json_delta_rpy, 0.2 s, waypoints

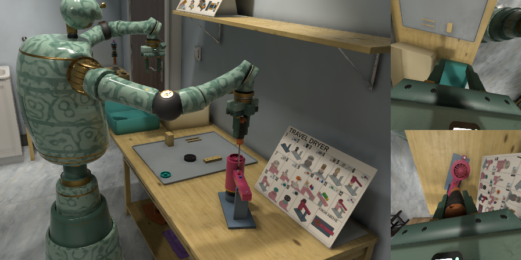R 508 -480 317, 0 0 -100, 98 19 0, 33. L 445 224 391, 0 -1 -100, -100 -1 0, 50. Base. Camera -168 -1437 792, 43 82 -38, 89 -45 3

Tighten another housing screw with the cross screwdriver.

{"right": {"position": {"x": -2.4, "y": -1.3, "z": 0.5}, "rotation": {"roll": 0.0, "pitch": 0.0, "yaw": 30.0}, "grip": 0.21}, "left": {"position": {"x": 0.1, "y": 0.2, "z": 0.0}}, "base": {"forward": -0.1, "left": 0.1, "turn_left": 0.0}}
